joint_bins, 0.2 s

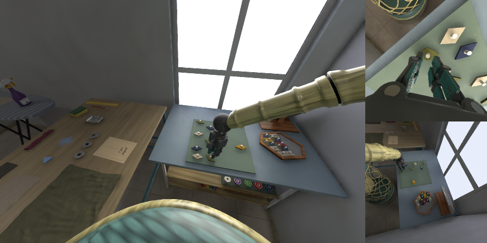R joints 122 11 47 118 108 46 -55, 571 59 65, 0 1 -100, 61 79 1, 23. Torso joints 614. Camera 125 37 669, 67 33 -67, 45 -89 0

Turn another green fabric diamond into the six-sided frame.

128 128 128 128 128 128 128 52 128
